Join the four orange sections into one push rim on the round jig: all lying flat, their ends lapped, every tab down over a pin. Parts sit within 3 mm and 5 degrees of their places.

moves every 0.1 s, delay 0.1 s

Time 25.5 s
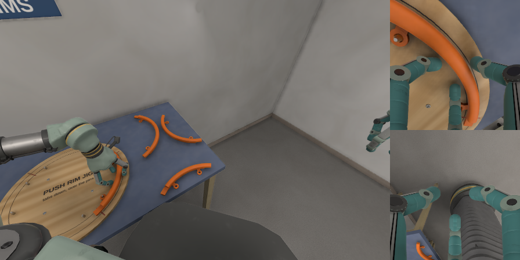C543 R639583319500600500476500403047t500468647i527516647m473516647e636528249 L421635327509600500598491520046t500532647i526485646m473485647e365558281

Li502499500
Li502499500
hold
L500495499i501500500
L500488499i499500500
L501478502
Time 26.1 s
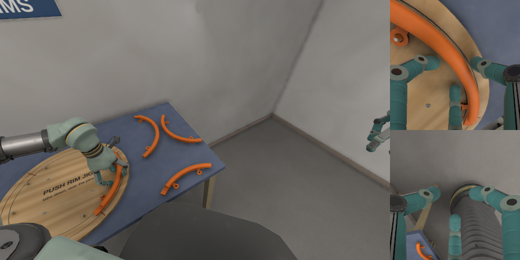C543 R639583319500600500476500403047t500468647i527516647m473516647e636528249 L421634327509600500598491520048t500532647i528484646m472484647e365558281

L502468507
L507463518500499501500
L512464533500497502500
L518469548500496502500
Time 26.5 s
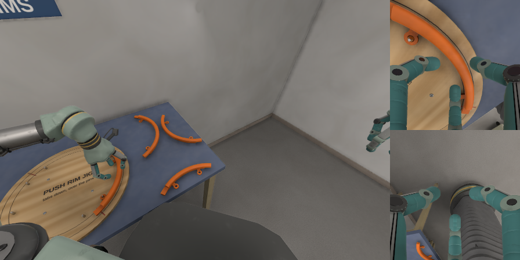C543 R639583319500600500476500403047t500468647i527516647m473516647e637528249 L422623332508600500598492521048t500532647i527484646m472484647e366558284

L520477557500495502500
L522483561499495502500
L522489562500495502500
L523492562500494503500
